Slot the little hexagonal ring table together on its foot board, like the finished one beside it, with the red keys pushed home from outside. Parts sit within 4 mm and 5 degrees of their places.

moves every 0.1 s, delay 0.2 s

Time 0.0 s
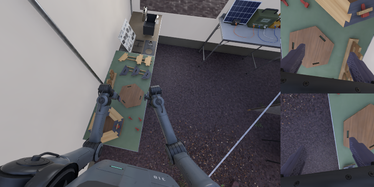C569 R523696310500600500402500520094e546646223 L441696313500600500402500520094e431650224

hold
R500500502501500500500
R501499508503499498500
R502497520508497495500
R503495532513495493500
R503493541517492493500
R501491547520490493500e526490523
R499492549520488494500e533485528
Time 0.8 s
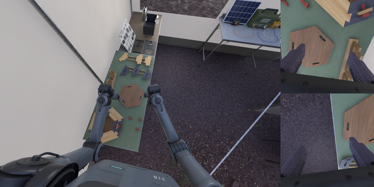C569 R523695318507599511401505516094e550645227 L441696313500600500402500520094e431650223

R500495546519485497500e536481530
R501501537515484500500e538478529
R509509524509484502500e540473528
R522515511502486503500e542468526
R539520497494490504500e541465523
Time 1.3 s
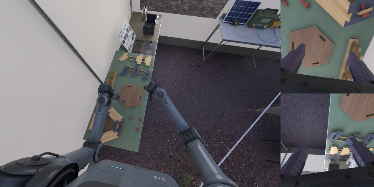C569 R524692343508588547401512495094e567636242 L441696313500600500402500520094e431650223

R555522485487495504500e539463519
R568518475482501503500e537462516
R575511468479507502500e533464512
R576503464478511501500e528466508
R570496464480513501500e524469505
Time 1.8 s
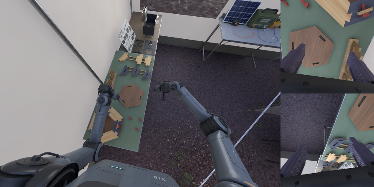C569 R547702340496593536402504480094e589617253 L441696313500600500402500520094e431650223

R559492467483514500500e519475503
R545491472486512499500e513481502
R528493481491508499500e507488502
R513496491495504500500
hold
